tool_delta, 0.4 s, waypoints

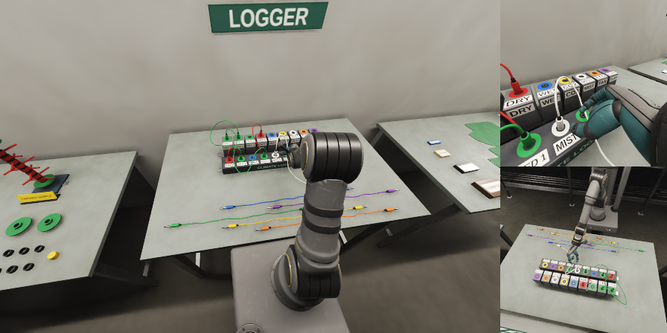R 162 587 581, -45 75 48, 72 0 69, 13, tips 13 21 104, 13 58 105, 5 36 62. Base. Camera 1546, 0 77 64, 100 0 0

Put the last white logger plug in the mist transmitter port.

R506500458500445494501i500500500m500500500 B500500500
